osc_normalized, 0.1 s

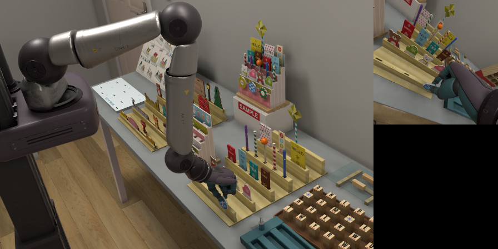R 437 -139 80, 5 0 -100, 99 9 5, 0, tips 15 38 124, 16 53 126, 7 44 70, -10 40 62, -21 39 56. Base. Camera 81 -1037 917, 25 82 -51, 92 -36 -13

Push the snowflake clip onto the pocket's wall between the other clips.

[0.003, 0.104, 0.057, 0.002, 0.009, 0.000, 1.00, 0.000, 0.000, 0.000, 0.000, 0.000, 0.000, 0.000, 0.000, -0.009, 0.000, -0.001, -0.008, 0.000, 0.000, 0.000, 0.000, 0.000, 0.000]
